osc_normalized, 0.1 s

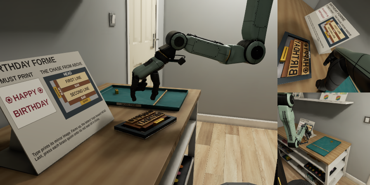R 445 337 78, 13 -10 -99, 68 73 2, 38, tips 19 16 149, 19 95 150, 8 52 90, -13 48 79. Base. Camera -53 1205 349, 50 -83 -24, -86 -51 0

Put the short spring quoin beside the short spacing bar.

[0.110, -0.089, 0.001, 0.018, 0.013, -0.150, 0.34, 0.000, 0.000, 0.000, 0.000, 0.000, 0.000, 0.000, 0.000, 0.000, 0.000, 0.000, 0.000, 0.000, 0.000, 0.000]
